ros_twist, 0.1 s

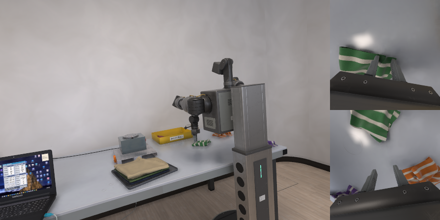R 437 -168 122, 0 0 -100, 99 -17 0, 46. L 534 11 15, -5 4 -100, 74 -67 -7, 33. Base. Camera -990 898 545, 92 -37 -12, -38 -92 -11

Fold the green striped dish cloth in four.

right_twist: {linear: {x: 0.000, y: 0.000, z: 0.000}, angular: {x: 0.00, y: 0.00, z: 0.00}}
right_gripper: {position: 0.046}
left_twist: {linear: {x: 0.000, y: 0.000, z: 0.000}, angular: {x: 0.00, y: 0.00, z: 0.00}}
left_gripper: {position: 0.023}
cmd_vel: {linear: {x: 0.000, y: 0.000}, angular: {z: 0.00}}
